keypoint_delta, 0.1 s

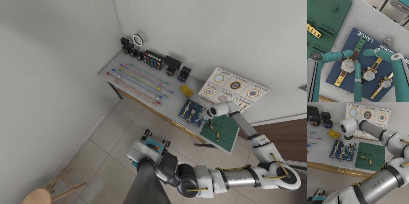R 400 901 188, 0 100 0, -84 0 54, 28, tips 0 -20 199, 18 10 200, -19 11 200. Base. Camera 951, -1 93 36, 100 1 0

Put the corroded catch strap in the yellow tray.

R499500498485500510515500491t500506498i493496497m507496498 B500500500
